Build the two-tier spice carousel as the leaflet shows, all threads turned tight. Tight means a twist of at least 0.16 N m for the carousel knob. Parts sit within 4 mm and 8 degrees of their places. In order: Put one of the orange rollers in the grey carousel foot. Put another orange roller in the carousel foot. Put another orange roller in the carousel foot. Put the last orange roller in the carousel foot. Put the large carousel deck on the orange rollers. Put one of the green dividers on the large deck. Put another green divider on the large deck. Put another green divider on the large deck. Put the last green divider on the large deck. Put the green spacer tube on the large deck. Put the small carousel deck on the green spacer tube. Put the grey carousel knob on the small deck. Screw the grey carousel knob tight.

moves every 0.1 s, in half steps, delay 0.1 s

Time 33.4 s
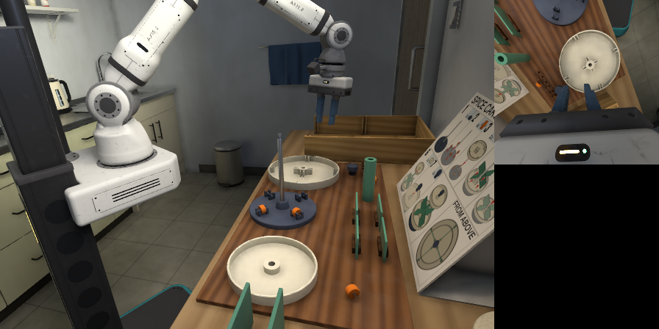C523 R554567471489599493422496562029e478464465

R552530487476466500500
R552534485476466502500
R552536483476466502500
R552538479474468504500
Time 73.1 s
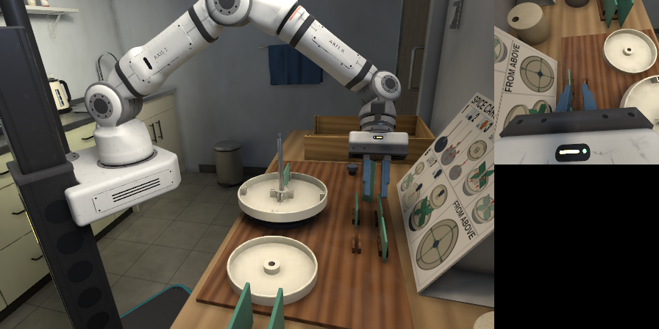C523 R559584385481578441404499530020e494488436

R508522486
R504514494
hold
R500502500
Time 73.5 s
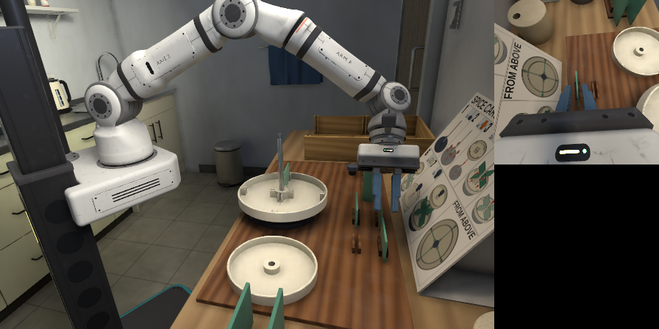C523 R561588382482578440404500529020e495491435

hold
hold
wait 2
R496516496
R494534490
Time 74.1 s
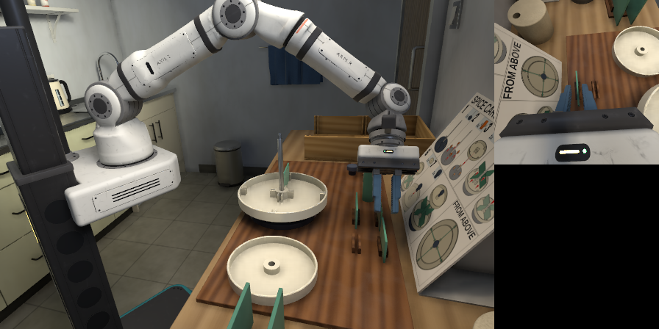C523 R561588382482578440404500529020e496491435

R494548486
R496546486
R496538490
R498524492
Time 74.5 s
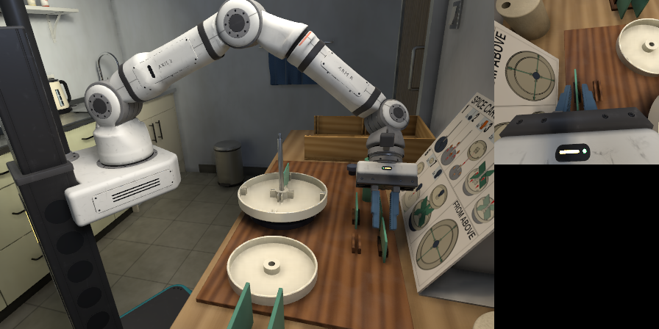C523 R560597379482578440404500529020e498496433

R500512496
hold
hold
hold
R500498500500500500480
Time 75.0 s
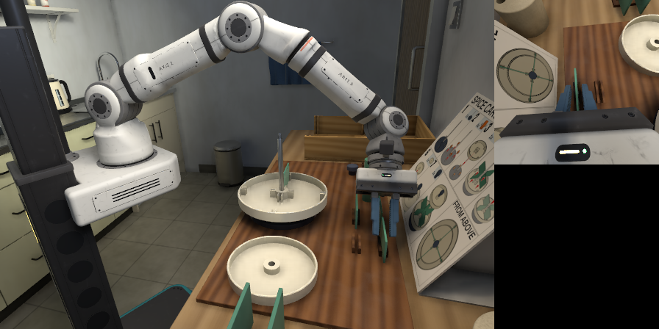C523 R560599379482578440404500529020e498498433

hold
hold
hold
hold
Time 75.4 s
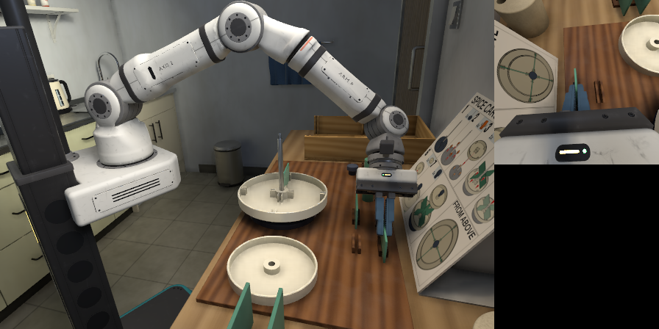C523 R560599379482578440404500529003e498498433

hold
R500492500
R500478500
R496458502500508500500
R492444506500520500500
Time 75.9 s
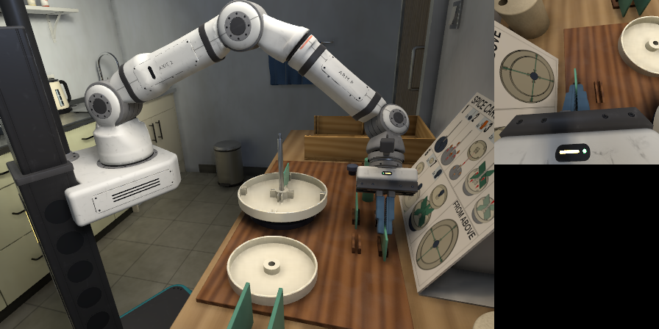C523 R560596379482578440404500529003e497495433

R486438512500532500500
R480444520500538500500
R474452528500540500500
R470460532500542502500
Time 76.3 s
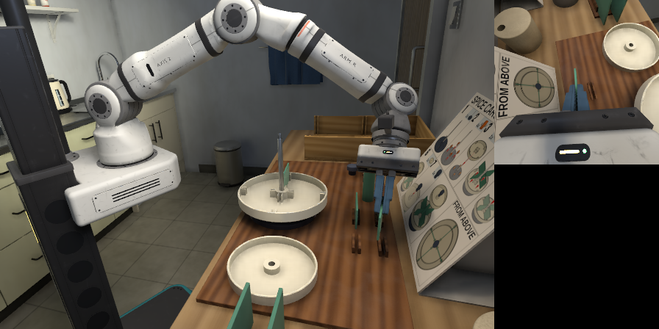C523 R557585382469578445413500549003e496492434

R468466536500542502500
R465472538500542500500
R463476540500542500500
R463480542500542502500
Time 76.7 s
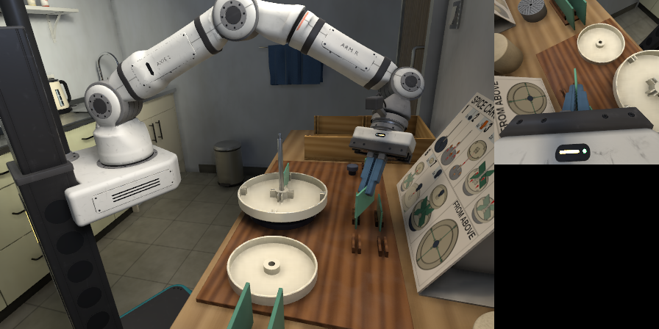C523 R550578389455578456431501572003e495490435

R463484544500542502500
R465486544500542500500
R463486544502542500500
R465488544502542500500
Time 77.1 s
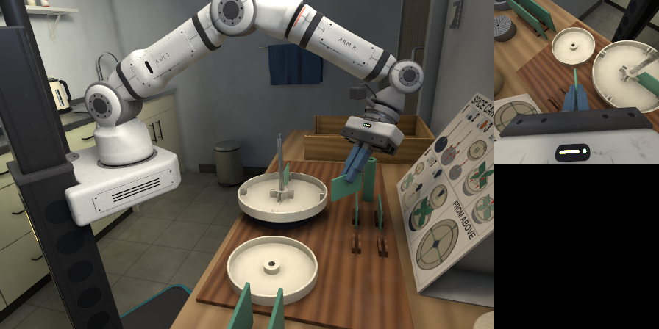C523 R543575398444578471455501589003e494488435

R465492544500542500500
R463496546500542500500
R463498546500542500500
R465500546502542502500
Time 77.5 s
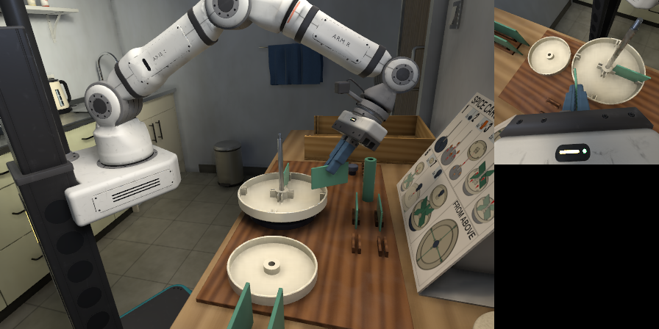C523 R536574407439578488482501598003e491484434

R467504546502542502500
R467512546502542500500
R471518538500538500500
R482524528500532500500
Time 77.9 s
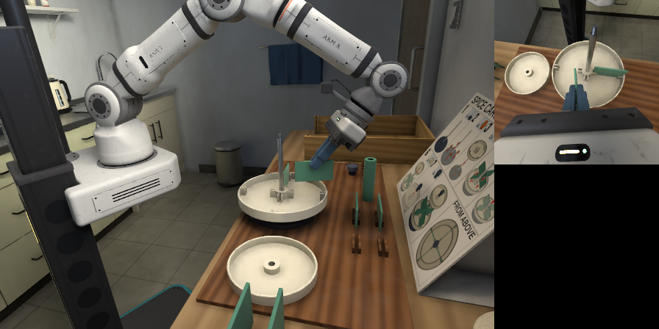C523 R529575416437578507511500599003e489481433

R492524516500524500500
R498522508500516500500
R500514502500510500500
R500508502
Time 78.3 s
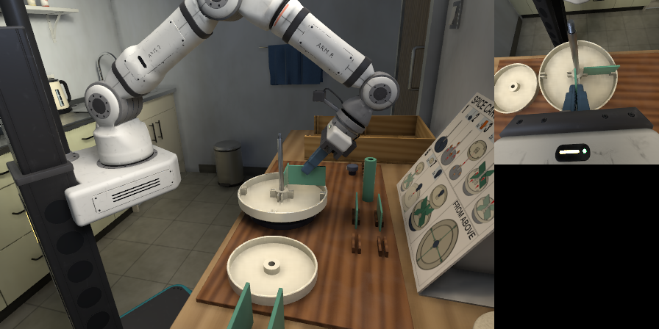C523 R527580419439577516526500596003e489482432

R500502500500502498500
hold
hold
hold
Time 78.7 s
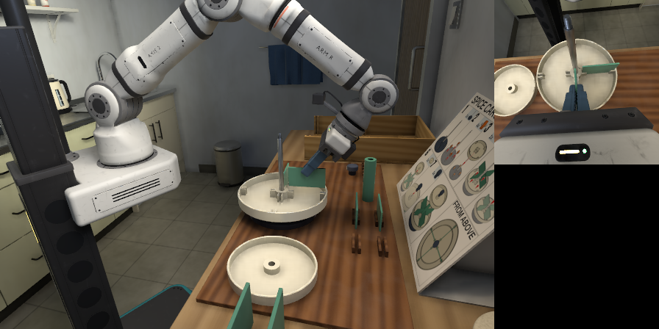C523 R527580419440578517528500596003e489482431

R500500500
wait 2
R498508500500500502500
R498514500
R498520500
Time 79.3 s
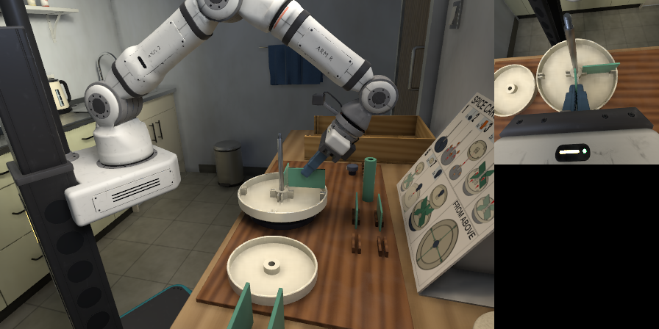C523 R527582419439577517528500596003e490483431

R500520500
R500524500
R500526500
R500524500
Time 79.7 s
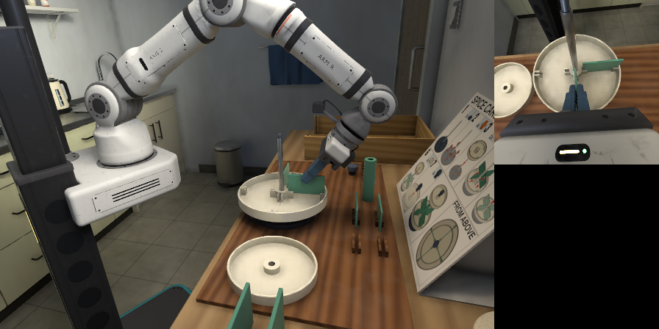C523 R527586419439577517528500596003e491485431

R500518500
R500510500
hold
hold
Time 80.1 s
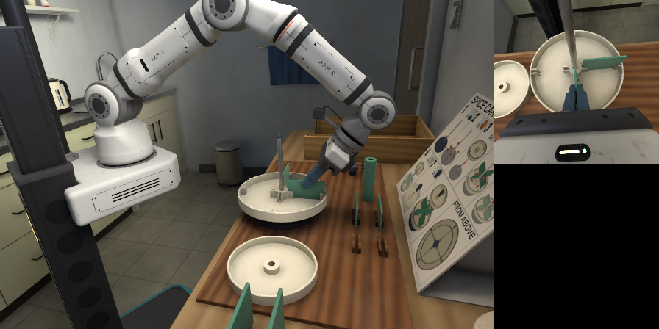C523 R527588419439577517528500596003e492487430

R500504500500500500517
hold
hold
hold
hold
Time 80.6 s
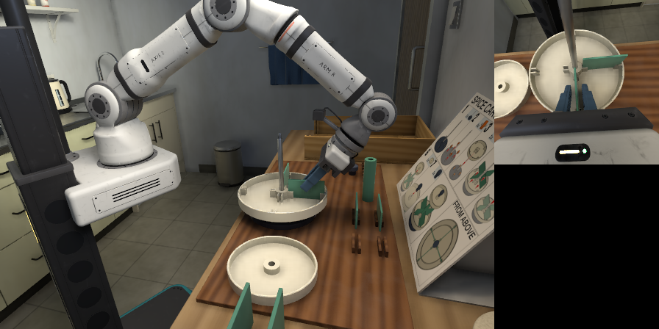C523 R527589419439577517528500596020e492487430

hold
R502492498
R506478498
R510464498500506500500
